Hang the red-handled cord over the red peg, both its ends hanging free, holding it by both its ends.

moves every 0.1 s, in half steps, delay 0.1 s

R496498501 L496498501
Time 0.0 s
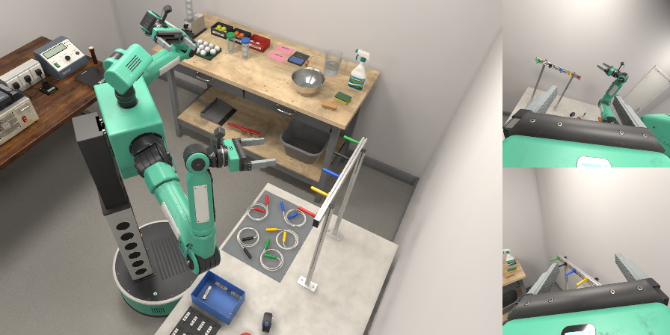C549 R520715450597508523524476406110e467798407 L441713583567507426433465435110e425774685

R496502501 L496504501
R496516501e500518500 L496518501e500522500
R494532502e500536500 L494534502e500540500
R497546503e501550502 L496546501e498552501
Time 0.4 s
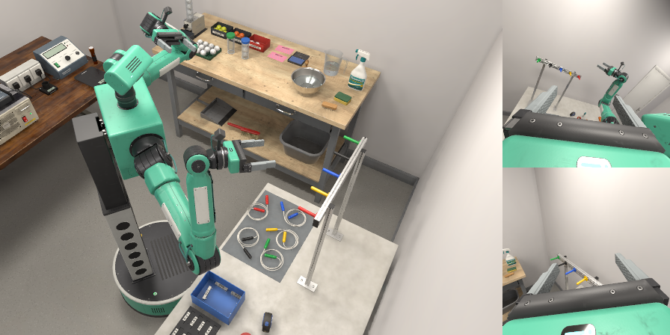C549 R520720450597508523524476406110e467803407 L441718583567507426433465435110e425778685

R496546501e501550504 L496546501e498552501
R496542501e501546502 L496544501e498548501
R494536502e500540500 L494538502e500544500
R494532502e499536498 L494534502e500540500
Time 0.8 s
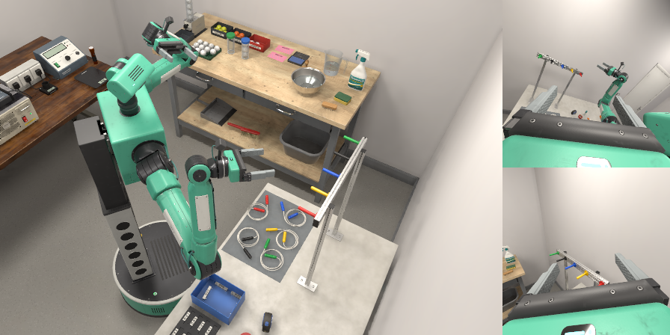C549 R520729450597508523524476406110e467813408 L441728583567507426433465435110e425788685

R494530502e499532498 L496532501e502538499
R496524501e498526494 L496526501e503532497
R496510501e498510494
Re496502495
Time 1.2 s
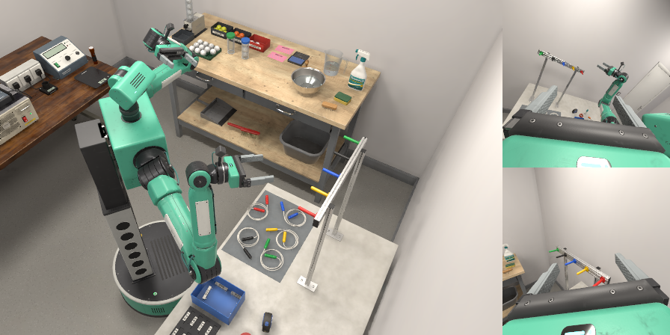C549 R520735450597508523524476406110e467817407 L441733583567507426433465435110e425793685

hold
hold
hold
R502510506501500502500 L504510501502502499500
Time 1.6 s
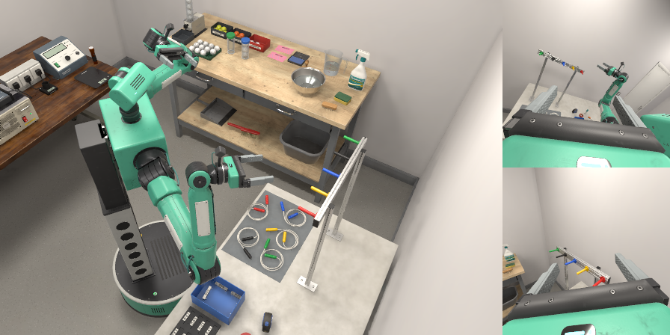C549 R520734450597508523524476406110e466817407 L441733583567507426433465435110e425793685

R508524512499502504494 L513520500504504499496
R517544520501504510500 L527538500506506500500
R526560527502506514492 L538552500508508499496
R536574534501506516500 L546568500511510501500
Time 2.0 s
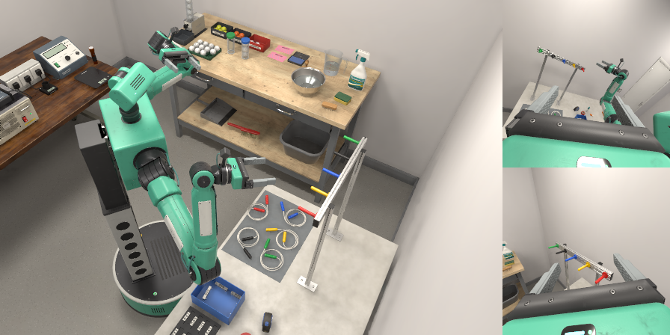C549 R523742452597513521523478405099e466820408 L446739583565510425431467436101e426799684

R545584540502508518495 L552580498513512500496
R551586540502508518500 L549586495515512499500
R553584540502506518495 L544588494515512499496
R550584543503506516500 L539590491513512500500
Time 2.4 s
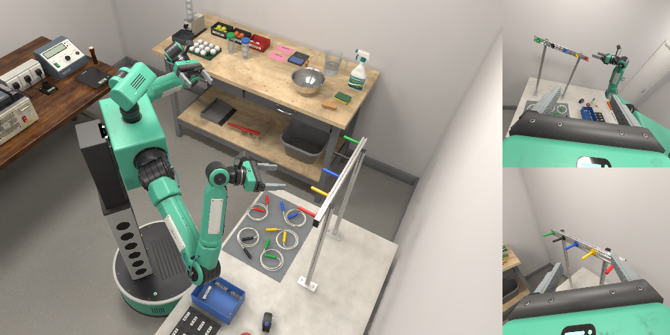C549 R534760461595526516521482404089e465826409 L457757582558518420425473439093e425817682

R546584546502506514497 L535592491513512500496
R543584549502504514500 L535594493515512499500
R540586552502504512497 L538596494515512499496
R534586552502504512500 L537594492513512500500
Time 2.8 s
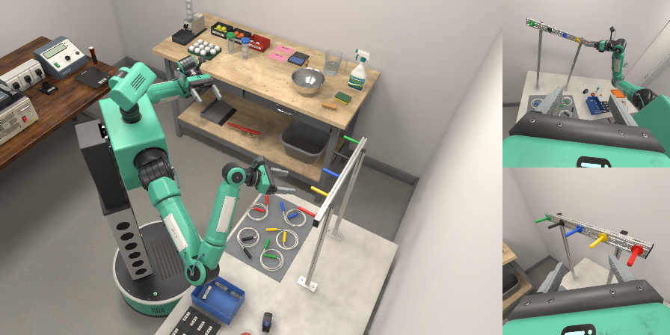C549 R545779470593536512518487403083e464828409 L466777580550526417419479444085e420833679

R526586555502504512496 L539592491513512500496
R520588556501504510500 L540592493515512499500e484546478
R514590556501504510500 L542592495515512501496
R508592558501504510500 L544592494515512501500
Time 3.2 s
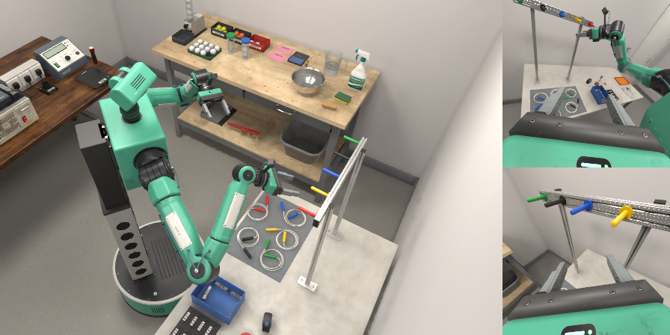C549 R551799482590543509516489402079e465827409 L475798578542534416414485451077e415845675

R503592560501504510495 L545592496515512499496
R498592559501504510500 L545590496515512499500
R494590559501502510497 L545590496515512499495
R487590557502502512500 L545590496515512499500
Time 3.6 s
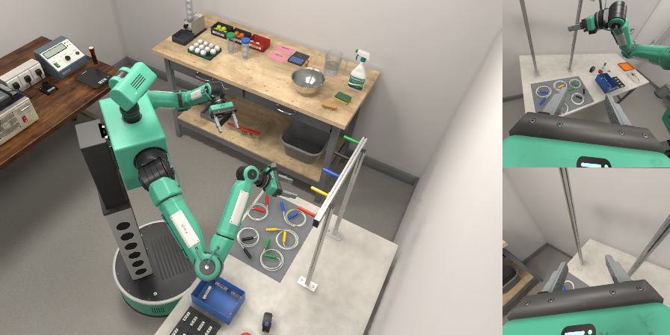C549 R552822496586551507513491401071e470836417 L487821576533544417409490459069e414852670

R478590555502504512496 L545588496515512499496
R470592558501504510500 L544590494515514499500
R466590557501504510497e502554544 L545590496515512499496
R463588554502504512500e516504518 L545590496515512499500
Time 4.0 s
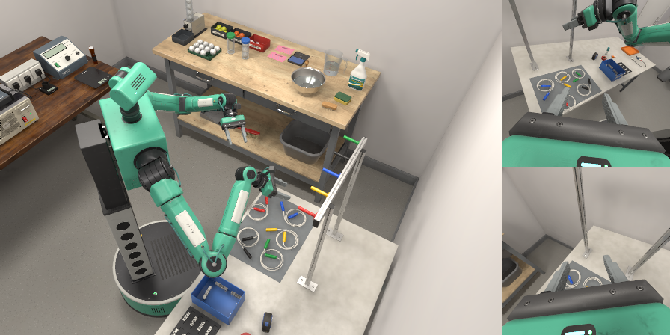C549 R548839507582557505511493401064e472845425 L496838575526552418406493466060e416854667

R458586553502504512496e539446491 L547590495515512499496
R450586548502504512500e553420489 L547588495515512499500
R445588543502506514496e556428503 L547590495515512499496
R439586539503506516500e550450519 L547588495515512499500
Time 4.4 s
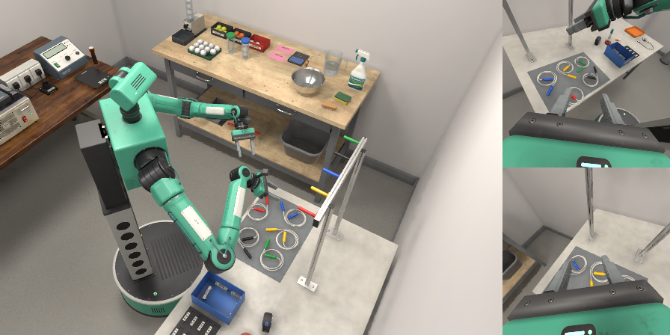C549 R537861519577564503508495400056e481836426 L508861574517561423403497476053e422856659

R435584538501506516495e546472531 L547590495515512499496
R433582539502506518500e537498543 L545588496515510499500
R435584540502506518495e527518546 L545588496515510499496
R440588541502506520500e517536547 L547590497515512499500
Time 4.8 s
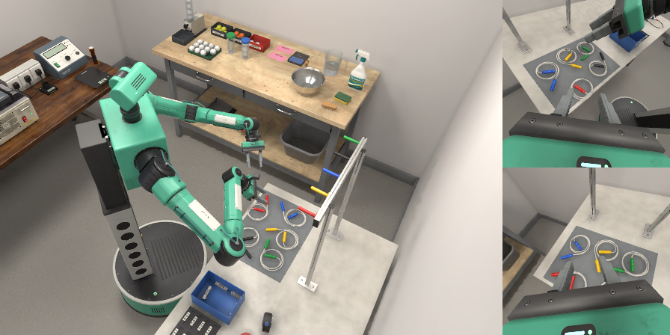C549 R524879527568573500503497400046e489834434 L518881572510569428401499485045e429856651

R448588542504506518495e507548548 L547590497515512499496
R462590544502506518500e502554552 L547590495515512499500
R475588546502506518497e498552553 L545586496515512499497
R484584547503506516500e498546551 L541578497515510499500
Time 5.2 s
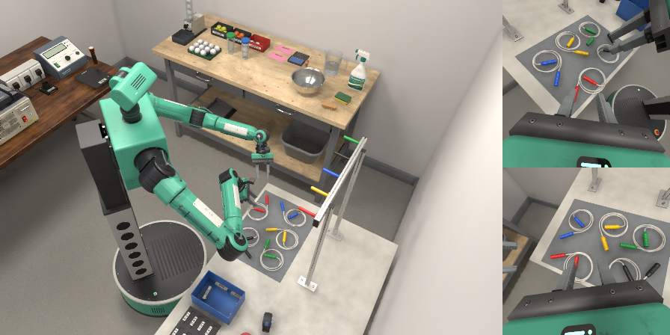C549 R516899537558582498498499400038e490845445 L528901572503576435400499495038e439853638

R490570541502504512500 L535564497512508498500
R493550530501502508500 L525546498508506498500
R495530518501502504500 L515528499506504498500
R496512508 L504512501
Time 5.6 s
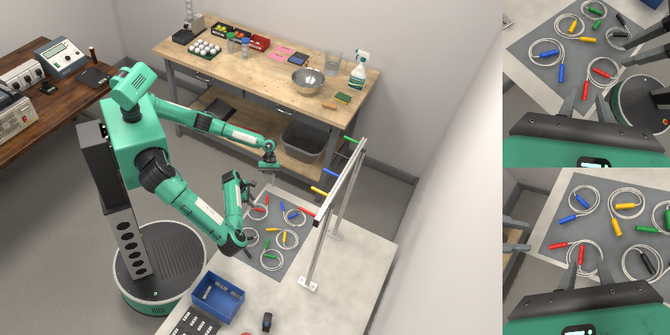C549 R515911543552585497496499400038e489851452 L534911571500579439400500500038e445849628

R497502503
hold
hold
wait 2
R498496501 L496496501
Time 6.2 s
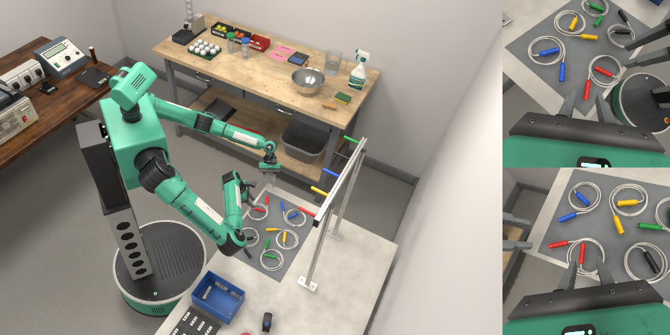C549 R515912543552585498496500400038e489852453 L535912571500580440400500500038e446849626

R496494501 L494494502
hold
hold
hold
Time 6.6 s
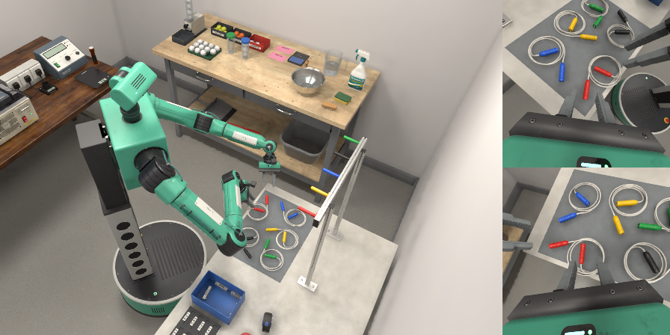C549 R515911543552585498496500400038e489852453 L535912571500580440400500500038e446849627

R501504502501500502500 L495504497
R506514504 L494512494
R511526509 L494524489
R516536512 L493536485
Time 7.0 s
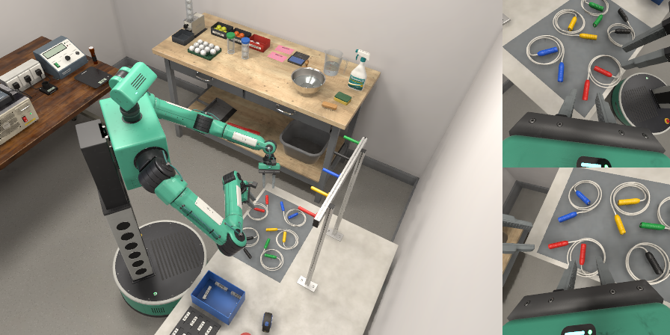C549 R516914544552586498496500400038e489852453 L534914570500580440400500500038e446849626

R521546514 L490546482500498500500
R521550512e503510522 L490550482
R516546510e507504521 L493544485
R513538508e506502519 L496538487
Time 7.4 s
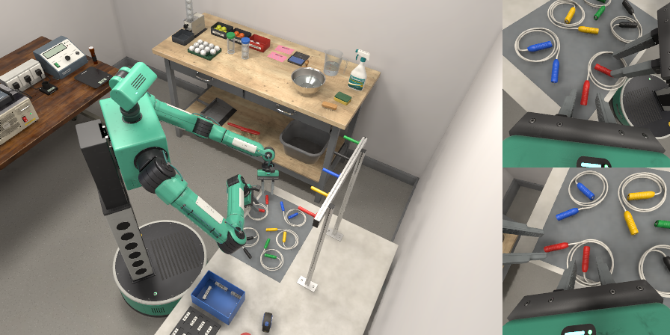C549 R521925547552586498496500400038e489855458 L533926566500580440400500499038e447851618

R510528505e505500515 L494530489
R504522501e505500509 L496522493
R500514500e504500507 L497512497
R498508501 L495504497
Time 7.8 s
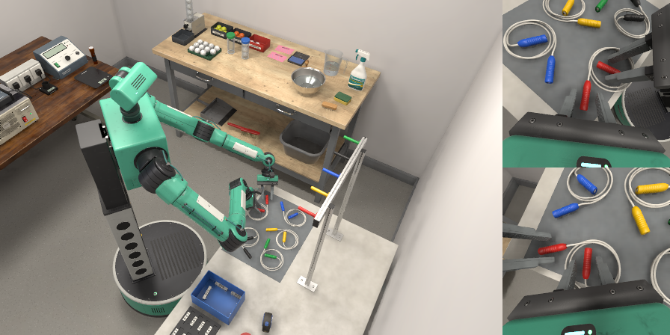C549 R523931547552586498496500400038e489855460 L533931565500580440400500499038e448851613

L496500499
hold
R498498501
R498498501500500500462 L494496502500500500462
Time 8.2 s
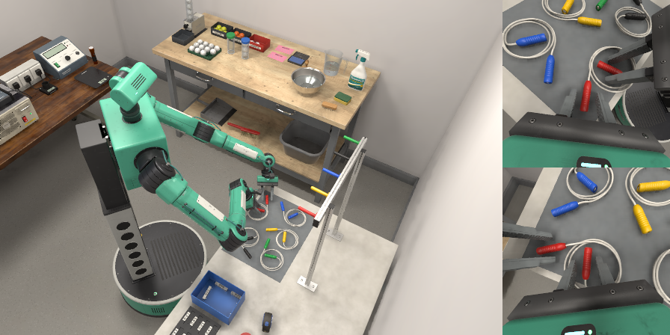C549 R523931547552586498496500400038e490855460 L533932564501580440400500499038e448850611

hold
hold
L496496501
hold
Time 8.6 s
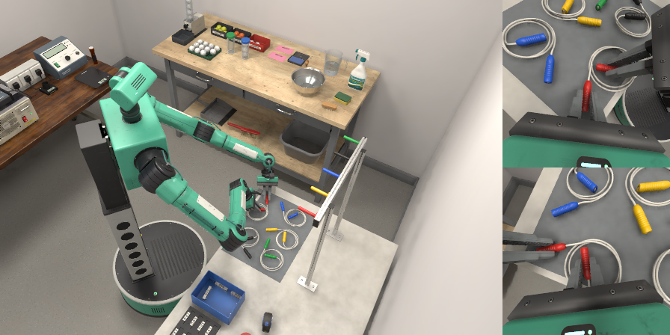C549 R523931547552586498496500400015e490855460 L533932564500580440400500499014e448850611

hold
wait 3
R498500501 L494494500
hold
L494496502
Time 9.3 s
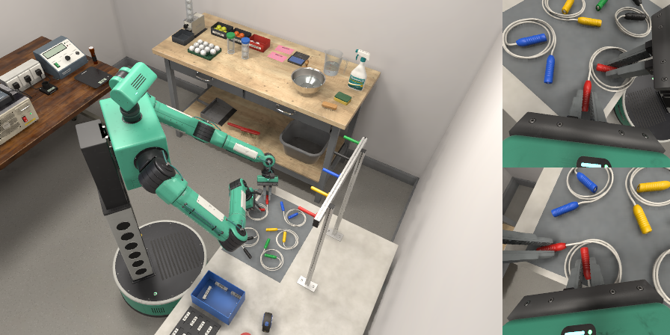C549 R523931547552586498496500400014e490855460 L533932564500580440400500499014e448850611

hold
hold
R496490499 L496490501
R495480497 L497484505
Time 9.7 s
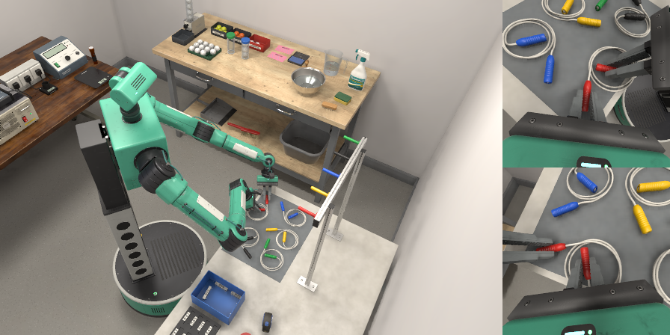C549 R523931547552586498496500400014e490855460 L533931564500580440400500499014e448850611

R494460496 L498474507
R492444494 L501462508
R492426490 L502450512
R491412486e516464478 L505442515
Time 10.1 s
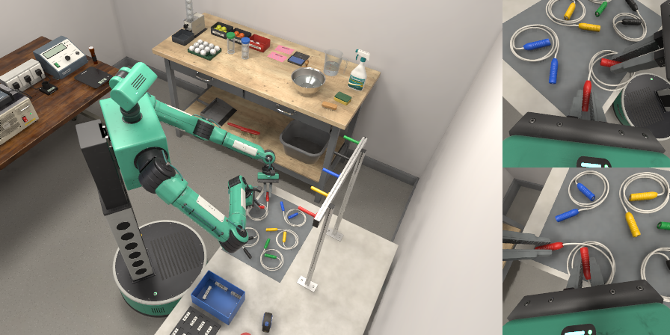C549 R522920545552586498496501400014e491851456 L534924566501580440400500499014e447851618

R491406480499500496500e517458474 L504436518500498500500
R495402477498500494500 L502432518500494500500
R498400469498500492500 L498432520500492500500
R503400463498502488500 L497432522500490500500e492496540
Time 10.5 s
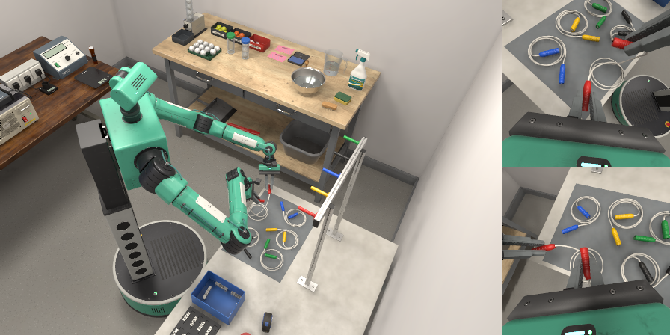C549 R521899540555584498496500400014e494842449 L535910570503580441400500495014e446849628

R507400458498502486500 L497430522500488500500e491496539
R511398455499502484500 L496428520498488501500e491494539
R517400457499502484500 L497430518498488501500e494488533
R524402458497502484500 L497432518500486500500
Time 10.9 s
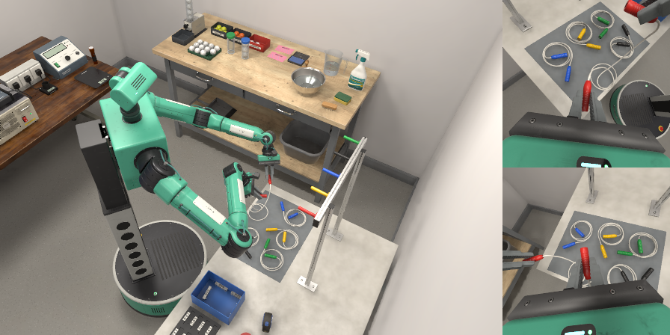C549 R523878531564577497495500400014e494832440 L535896574508580441401500486014e443848637

R534400462497502484500 L497434516500486500500
R538402462499500484500 L498436513500486500500
R541402464499500484500e495446466 L501436510500486500500
R543402465499502484500 L502436508500486500500
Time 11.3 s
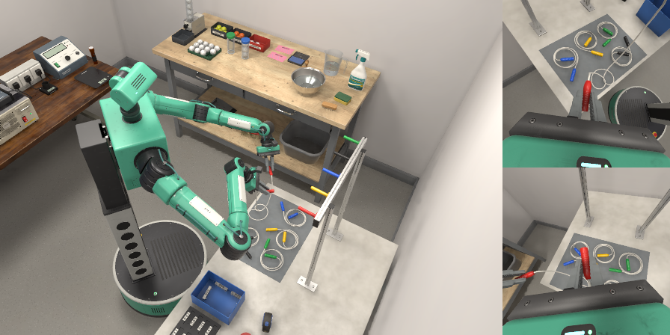C549 R532857522572569496494499400014e493821432 L536882577514581443403500476014e442845644

R541402464499502485500 L501438504498486501500
R536402463498500488500 L503440503499486498500
R531400460498500488500 L504442501499486498500
R526398458498502486500 L506442498500486500500
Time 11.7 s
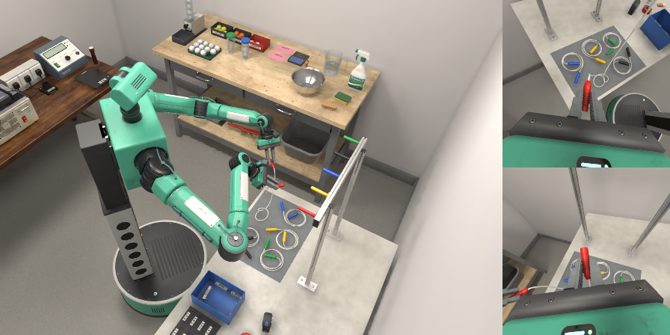C549 R540839515578563495494499400014e491814427 L537871577520580444406500467014e443842647

R524398457499502485500 L507444496500486500500
R520400458500502487500e480458471 L508446491500486500500e514484491
R515400455498500488500 L508448491500486500500
R510396453498500488500 L509446489500486500500
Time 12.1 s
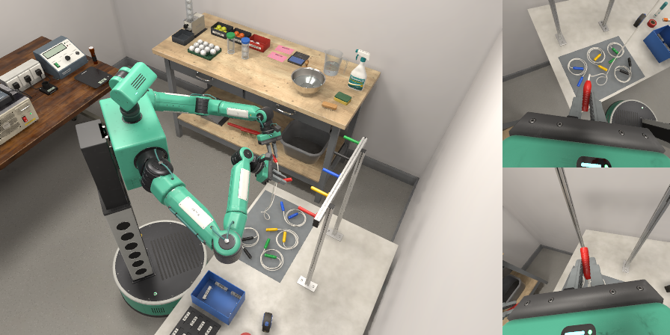C549 R545817506583555493493499400014e486805420 L539859576525580446410500457014e445838647

R502400453499502490500 L510448486500486500500
R495400451499502490500 L512452484500486500500
R490400449498500488500 L513452481499486498500
R485402448500500487500 L514454479499486498500
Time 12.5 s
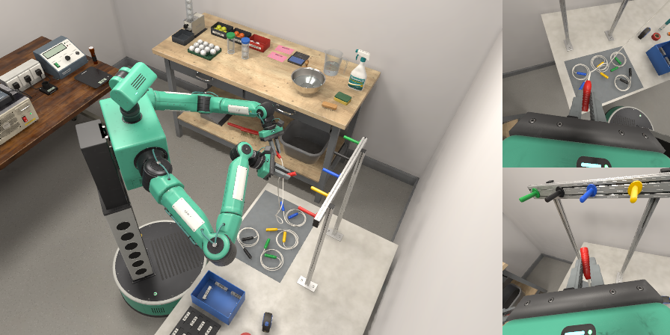C549 R546794493587548493492499400014e478796411 L543848572532581450416500447014e449831645

R479402448500502487500 L515454474500486500500
R477404449498502488500 L516458472500486500500
R473404448498500488500 L518458471499486498500
R469406449498500488500 L517460469499486498500
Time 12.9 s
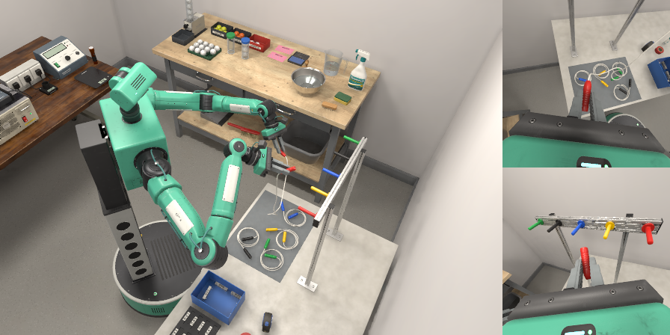C549 R541773482591540492492499400014e470792406 L547839566537580453422500438014e454825640

R467406450498502488500 L517460467500486500500
R468404447500502487500 L520460464500486500500
R475406449501502489500 L521462462500486500500
R481402449499500490500 L523464461500486500500
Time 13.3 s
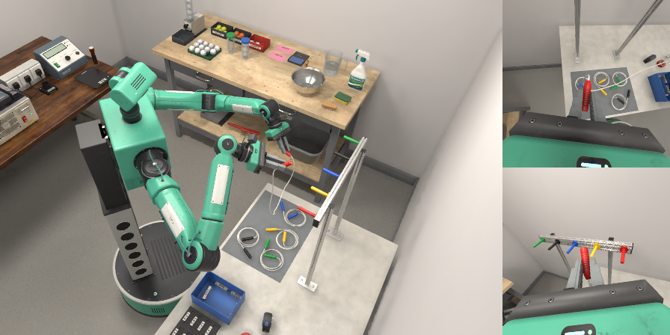C549 R536756472594533491491500400014e466791403 L551832559541581457428500431014e457820634

R491402452499500490500 L521468462499486498500
R498400454498502488500e519490513 L518472465499488498500
R502398455498502488500e526486517 L514478472499490498500
R502396453499502490500e533480523 L510480478500492500500
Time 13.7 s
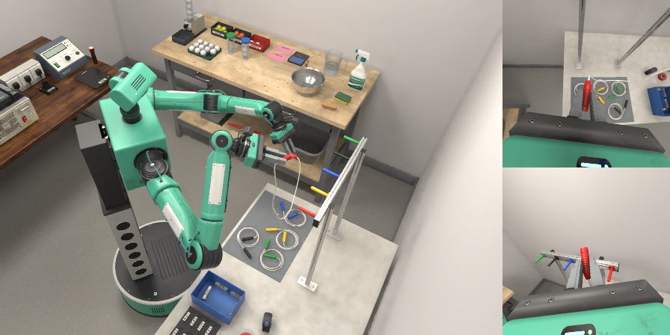C549 R535732460596525491491499400014e470788406 L557825550545580461435500424014e462812624

R502398453499502490500e533478525 L505488488
R502396453499502490500 L500492494
R504398454499502490500
R505398456499500490500
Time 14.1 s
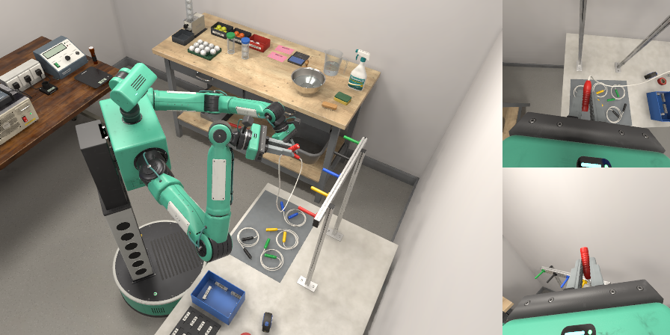C549 R537713450597520490490499400014e476783411 L558824548546581462436500423014e463811621

R502398453499502490500
R502398453501502491500
R504398453499502492500
R504398453499502492500
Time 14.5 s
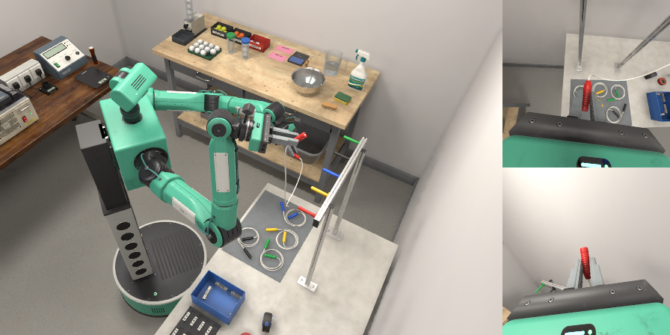C549 R539689439598514490490500401014e484770421 L558824548546581462436500423014e463810621

R502400453499502492500
R501406458499502492500
R501418464499502492500
R499434471500502494500
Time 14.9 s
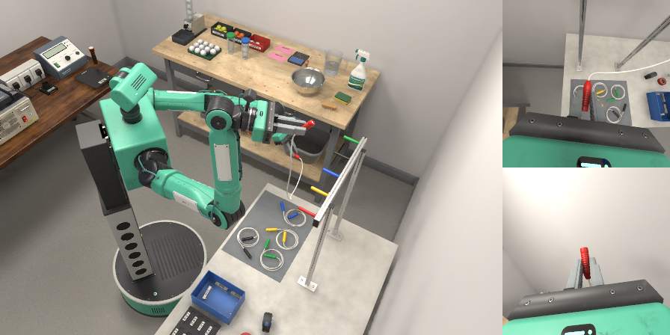C549 R540670429599510490490500401014e485756429 L558824548546581462436500423014e463810621

R500454479498502494500
R498472488
R497484497
hold
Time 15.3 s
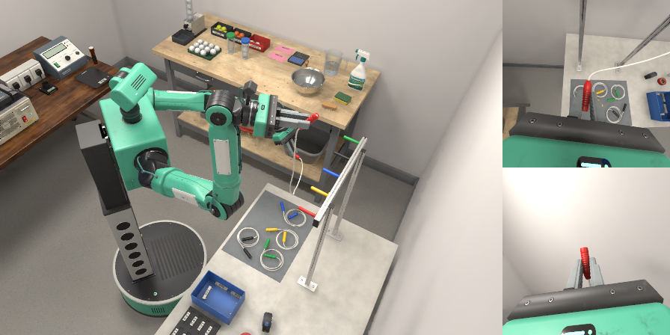C549 R541663426599508489489500401014e484751431 L558824548546581462436500423014e463810621

hold
hold
hold
hold
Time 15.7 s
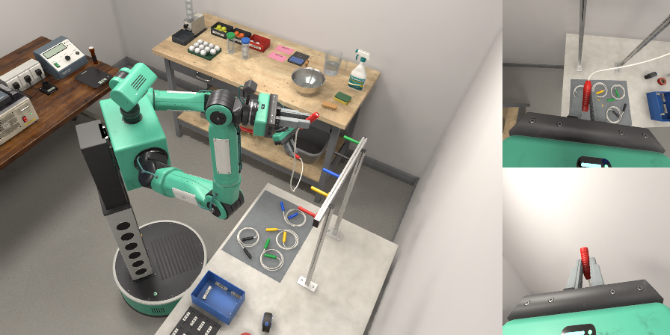C549 R540663426599507489489500401014e484751431 L558824548546581462436500423014e463810621

hold
R494496502 L496500501
hold
hold
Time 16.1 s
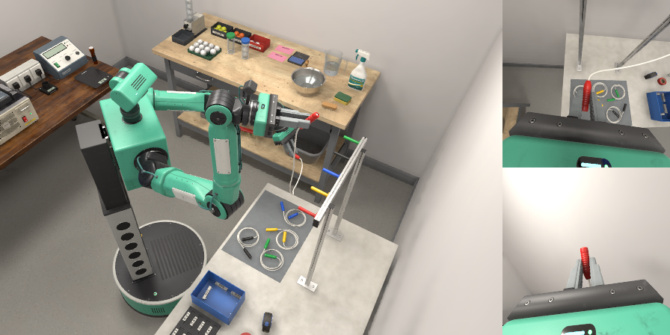C549 R540663426599508489489500401014e484751431 L558824548546581462436500423014e463811621

hold
hold
hold
hold
